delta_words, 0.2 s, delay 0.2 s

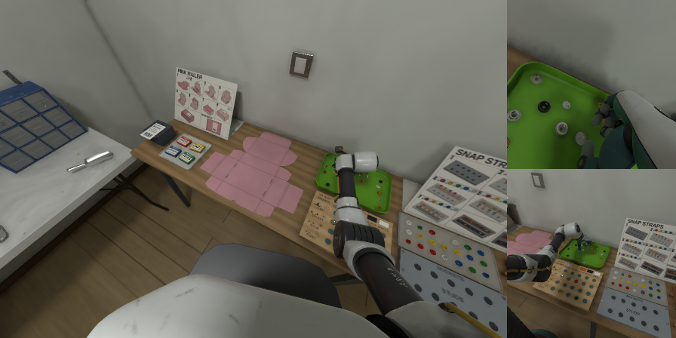R 460 669 465, -1 100 0, 71 0 70, 12, tips 18 28 106, 17 67 108, 6 43 74, -10 40 66, -21 39 59. Base. Camera 1498, 0 80 60, 100 0 0

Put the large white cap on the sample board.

R down 23 near 1 close 1i500500500m500500500r500500500l500500500 B500500500
